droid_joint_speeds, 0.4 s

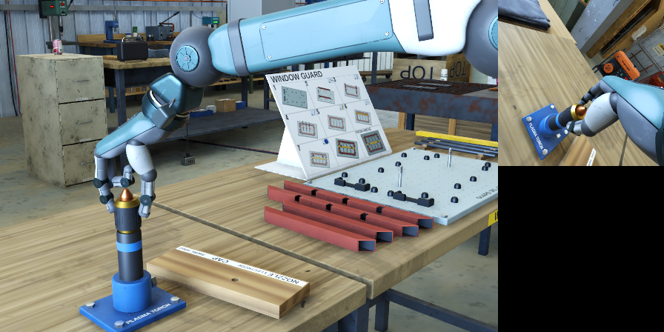R joints -18 30 72 41 0, 693 216 162, 0 0 -100, 95 31 0, 24, tips 15 19 125, 15 70 125, 6 45 70. Torso joints 486. Camera 80 703 420, 61 -75 -25, -78 -63 0

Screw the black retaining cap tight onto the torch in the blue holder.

[0.00, 0.00, 0.00, 0.00, 0.00, 0.83, -0.046, 0.019, -0.001, 0.043, -0.019, -0.001, 0.000, 0.000, 0.000, 0.000]
